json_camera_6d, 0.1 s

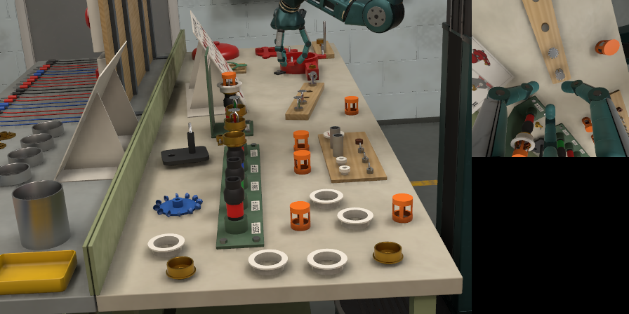R 159 -292 2151, 7 94 35, 45 28 -85, 44, tips 0 -31 152, 26 15 152, -26 15 153. Base. Camera 668, -7 -93 -35
{"arm": {"position": [0.159, -0.292, 2.151], "rotation": [0.889, -0.213, 0.406, 0.453, 0.283, -0.845], "gripper": 0.044, "thumb": [0.000, -0.031, 0.152], "index": [0.026, 0.015, 0.152], "middle": [-0.026, 0.015, 0.153]}, "base": [0.000, 0.000, 0.000]}

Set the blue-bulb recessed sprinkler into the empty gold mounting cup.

{"arm": {"position": [0.178, -0.302, 2.202], "rotation": [0.931, -0.184, 0.314, 0.359, 0.311, -0.880], "gripper": 0.044, "thumb": [0.000, -0.031, 0.152], "index": [0.025, 0.015, 0.152], "middle": [-0.026, 0.015, 0.153]}, "base": [0.000, 0.000, 0.000]}
